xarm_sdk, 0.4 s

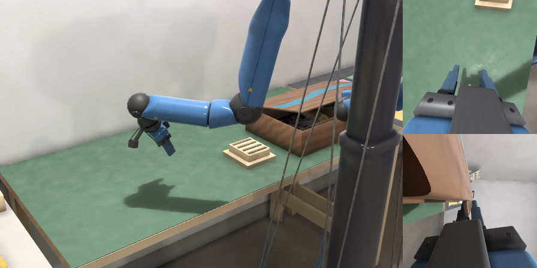R 252 -410 990, 49 -86 -11, 23 0 97, 12. L 401 364 946, 20 -50 -85, -98 -5 -20, 50. Base. Camera -872 1123 1678, 74 -53 -42, -58 -81 -1
right.set_servo_cartesian([252.1, -410.4, 990.1, 96.5, 11.3, 31.1])
right.set_gripper_position(104)
left.set_servo_cartesian([400.9, 363.8, 945.6, -166.7, -29.7, -93.5])
left.set_gripper_position(451)
base.move(0.0, 0.0, 0.0)

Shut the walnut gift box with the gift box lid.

right.set_servo_cartesian([243.3, -409.1, 942.8, 92.7, 4.6, 30.5])
right.set_gripper_position(83)
left.set_servo_cartesian([400.8, 364.8, 945.2, -166.6, -29.8, -93.5])
base.move(-0.1, 0.2, 0.0)
